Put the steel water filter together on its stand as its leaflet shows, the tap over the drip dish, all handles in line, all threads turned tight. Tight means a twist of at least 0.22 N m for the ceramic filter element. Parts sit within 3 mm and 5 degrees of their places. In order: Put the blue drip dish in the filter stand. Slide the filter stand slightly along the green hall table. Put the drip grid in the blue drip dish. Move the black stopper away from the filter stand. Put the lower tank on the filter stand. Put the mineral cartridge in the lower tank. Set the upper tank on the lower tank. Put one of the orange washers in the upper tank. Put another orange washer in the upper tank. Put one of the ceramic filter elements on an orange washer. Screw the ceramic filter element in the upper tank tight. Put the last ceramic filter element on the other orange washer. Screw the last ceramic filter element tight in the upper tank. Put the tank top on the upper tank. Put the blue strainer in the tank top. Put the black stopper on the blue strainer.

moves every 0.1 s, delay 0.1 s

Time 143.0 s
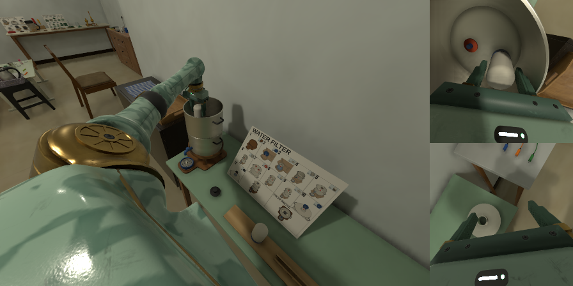C544 R639622174560580493488500401110e555595129 L479614419500600500415500552060e453562351 E552544

L500499500500444499500e496496501
L500499499500444500500
L500499499499445499500
L500500500499444499500
L500500500499444499500
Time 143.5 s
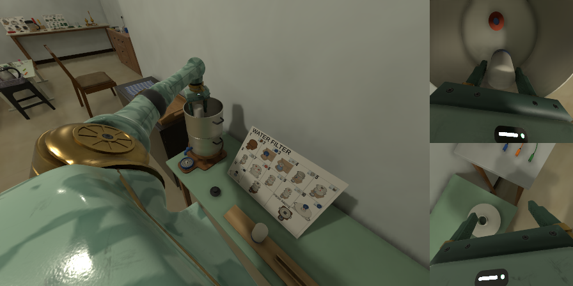C544 R639622174560580493488500401110e555595129 L479614419500600500412500453060e452560352 E552544

L500500500500444499500
L499499500500447500500
L500498499500459500500
L501497499500474500460
L500497499500487500460
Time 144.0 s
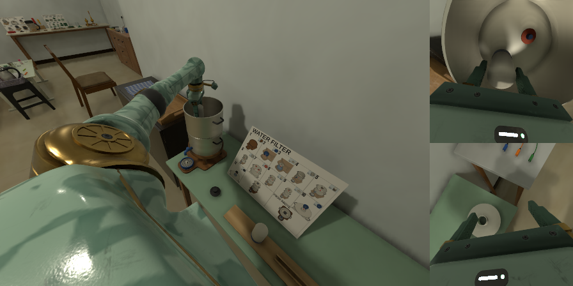C544 R639622174560580493488500401110e555595129 L479614419500600500487500401060e452560352 E552544

L499498500500496500460
L500498500500500499490
L500498500500502500490
L501500501500508500490
L502502501500518500500
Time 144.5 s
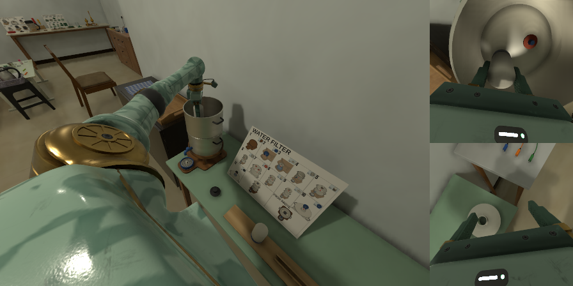C544 R639622174560580493488500401110e555595129 L479613419500600500498500400048e452560352 E552544

L502503501500534500500
L501503501500548500500
L501502501501555500500
L501502501501557500500
L501502501501557500500
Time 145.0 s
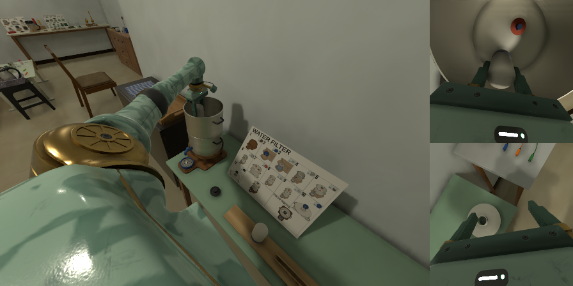C544 R639622174560580493488500401110e555595130 L479613419500600499436500423048e453560352 E552544

L501502501502557500500
L501502501502557500500
L501502501501557500500
L501502501501557500500
L501502501501557500500
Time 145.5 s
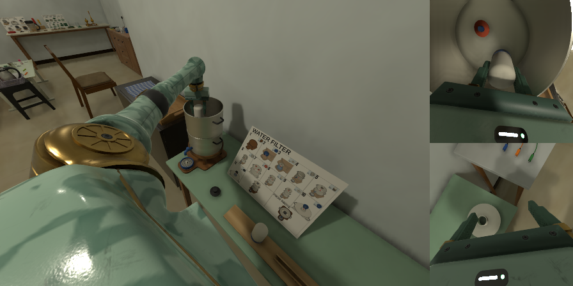C544 R639622174560580493488500401110e555595130 L479614419500600499401500517048e454561352 E552544

L501502501502557500500
L501502501502557500500
L501502501502556501500
L501502501502556501500
L500502501502557501500
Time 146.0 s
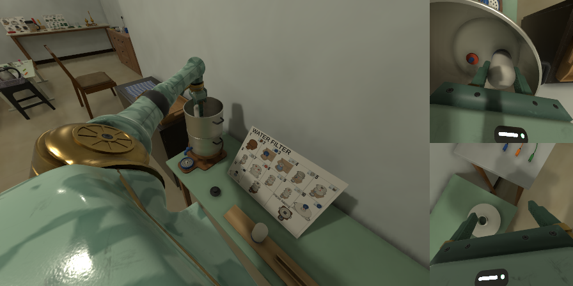C544 R639622174560580493488500401110e555595130 L480614419500600499465501594048e454561352 E552544

L500501501502557501500
L500501501502557500500
L501501501502557500500
L501501501502557500500
L501501501503557500500
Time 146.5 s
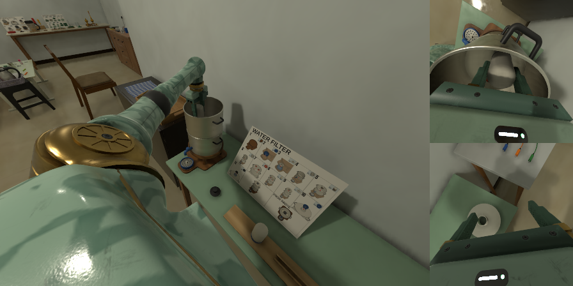C544 R639622174560580493488500401110e555595130 L479614419500600498564502577048e455561352 E552544

L500501501503556499500
L500501501502556499500
L500501501502556499500
L500501501502556499500
L500501501501556499500
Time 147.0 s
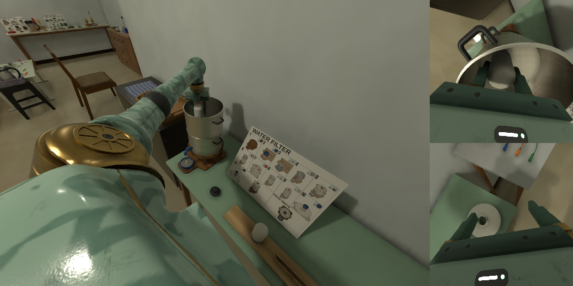C544 R639622174560580493488500401110e555595130 L479614419499600499598501483048e455562352 E552544

L500501501501553500500
L500501501501533500500
L500501501501512500500
hold
hold
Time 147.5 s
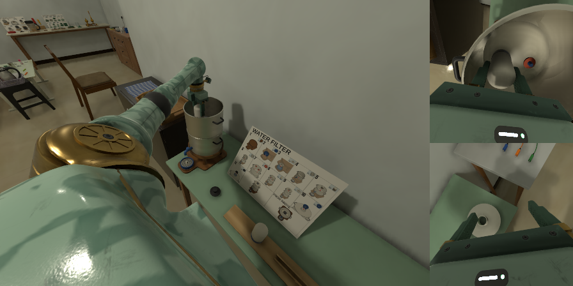C544 R639622174560580493488500401110e555595130 L479614419500600499563500422048e455562352 E552544

L500501501501499499512
L500501501501495499500
L500500500500476500500
L500499500500455500500e497497501
L500499500500446500500
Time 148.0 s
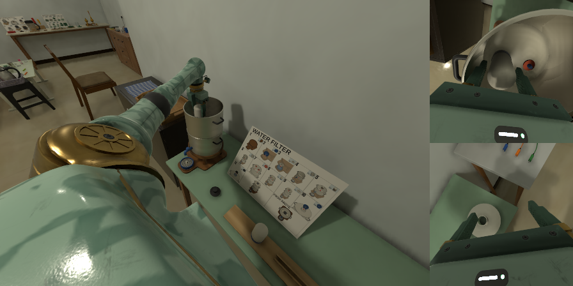C544 R639622174560580493488500401110e555595129 L480614419500600499574500433060e455562351 E552544

L499499500500444500500
L500500499499444499500
L500500499499444499500
L500500500500444500500
L500499500500444500500
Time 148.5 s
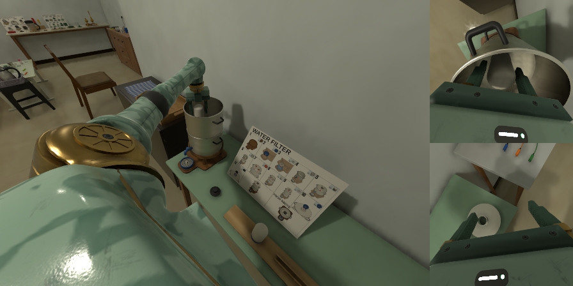C544 R639622174560580493488500401110e555595129 L480614419500600500596500528060e454562351 E552544

L500499500499444499500
L500500500499444499500
L500500500499444500500
L499500499499444500500
L500499499500444499500
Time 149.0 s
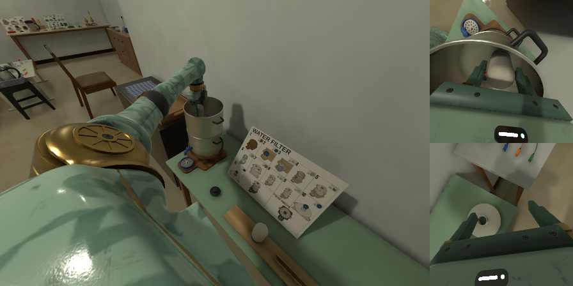C544 R639622174560580493488500401110e555595129 L480614419500600500524500597060e454561352 E552544

L500499500500444499500
L499500500499444499500
L500500500499443499500
L500500500499444500500
L500499499499444500500
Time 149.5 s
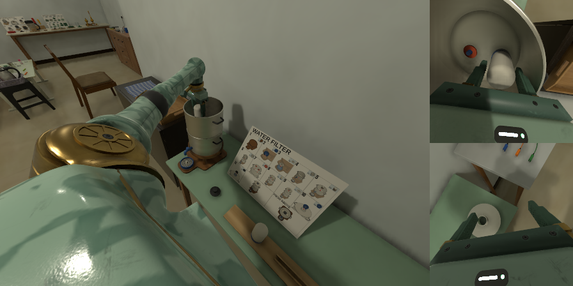C544 R639622174560580493488500401110e555595129 L480614419500600500428500569060e453561351 E552544

L500499499499444499500
L500500500500444499500
L499500500500444499500
L499500499499444500500
L500499499499444499500
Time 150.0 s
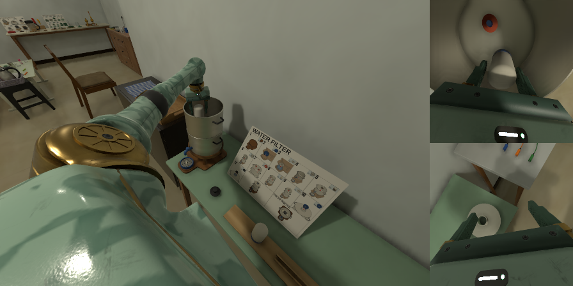C544 R639622174560580493488500401110e555595129 L480614419500600500404500472060e453561352 E552544

L501499500499444499500e500496501
L500499500499444499500
L499499500500446500500
L500499500500459500500
L500498500500474500460
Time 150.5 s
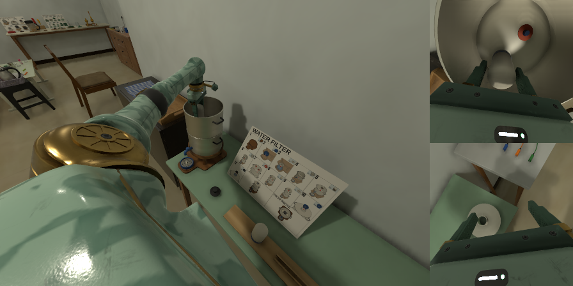C544 R639622174560580493488500401110e555595129 L480614419500600500474500403060e453560352 E552544

L500498499500488500460
L499499499500497500460
L499499500500500500490
L500499500500501500490
L501501501500508500490
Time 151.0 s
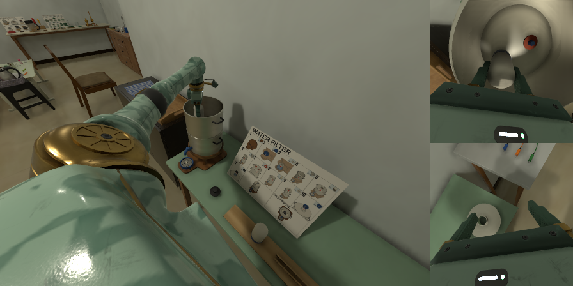C544 R639622174560580493488500401110e555595129 L479613419500600500498500400049e453560352 E552544

L502503501500518500500
L502503501500534500500
L501503501500549500500
L501503501501556500500
L501503501501557500500
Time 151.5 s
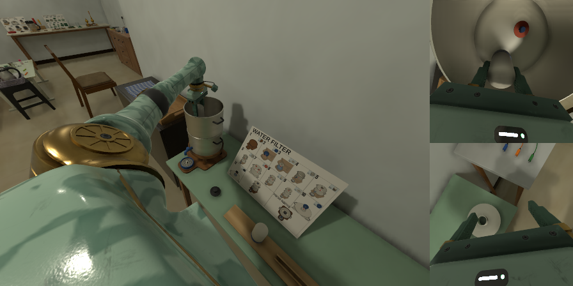C544 R639622174560580493488500401110e555595130 L480614419500600499444500417049e454560352 E552544

L501503501501557500500
L502503501502557500500
L502503502502557500500
L502503502501557500500
L502503501501557500500
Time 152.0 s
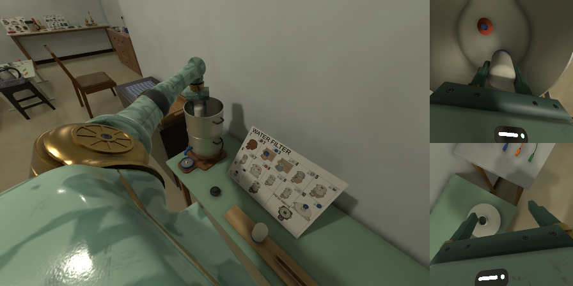C544 R639622174560580493488500401110e555595130 L480614419500600499400500507049e454561352 E552544

L502503501501557500500
L502503501502557500500
L502503501502557500500
L502503501501557500500
L502503501501558500500
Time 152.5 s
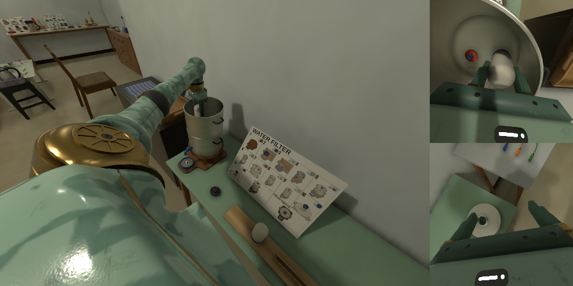C544 R639622174560580493488500401110e555595130 L480614419500600499455501590049e455561352 E552544

L502503501502558500500
L502502501502557500500
L502502501502557500500
L502502501502557500500
L502502501502557500500
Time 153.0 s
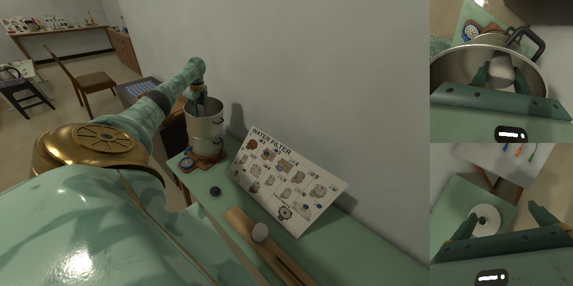C544 R639622174560580493488500401110e555595130 L480614419500600498556502583049e456561352 E552544

L502502501502557500500
L502502501502557499500e495500499
L501502501502557499500
L501502501502557499500
L501502501502557499500
